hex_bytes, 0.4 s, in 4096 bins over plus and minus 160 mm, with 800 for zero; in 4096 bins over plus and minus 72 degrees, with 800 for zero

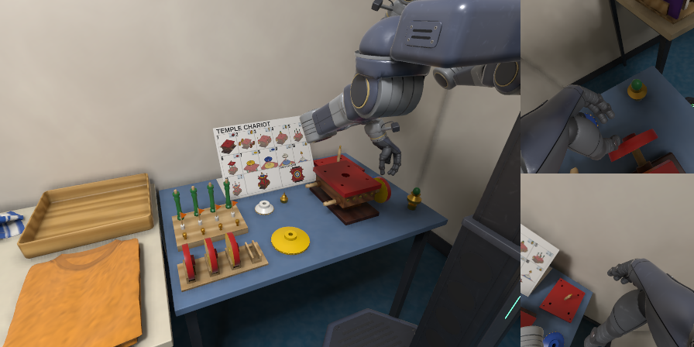R 402 149 1094, 0 100 0, -35 0 94, 96, tips 15 -12 123, 21 106 124, 4 106 125, -13 107 122, -28 104 102. L 480 534 939, -9 94 -31, -93 -19 -31, 26, tips 15 -26 125, 24 -67 125, 6 -67 125, -10 -40 66, -21 -39 60. Base. Camera 625, -1 49 87, 100 2 0

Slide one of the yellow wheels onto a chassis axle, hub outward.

7FB7FF80080080080000080080080080080080080080080080080080080080080080370A9E37067FC7FDBA3800800800800800800800800800800800800800800800800800800
